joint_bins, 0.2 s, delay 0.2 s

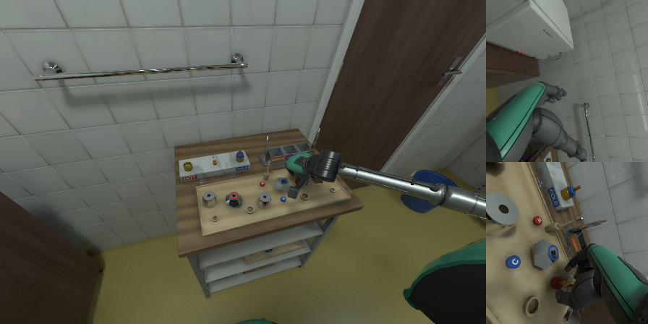R joints 34 71 -52 113 26 -53 29, 498 -347 53, 14 -40 -91, 95 32 0, 22, tips 14 21 125, 15 73 125, 6 44 74, -10 40 66, -22 39 59. L joints -15 16 95 141 97 -79 94, 246 471 440, 85 -50 17, -53 -75 41, 96, tips 15 12 123, 21 -106 124, 4 -106 125, -13 -107 122, -28 -104 102. Torso joints 271. Base. Head -16 38. Camera 125 -24 549, 69 -22 -69, -27 -96 3

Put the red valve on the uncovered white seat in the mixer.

127 126 127 124 126 131 128 60 128 128 128 128 128 128 128 128 128 128 128 128 128 128 128 128 128 128 128 128 128 128 255 128 128 128 128 128 128 128 128 128 128 128 128 128 128 128 128 128 128 128 128 128
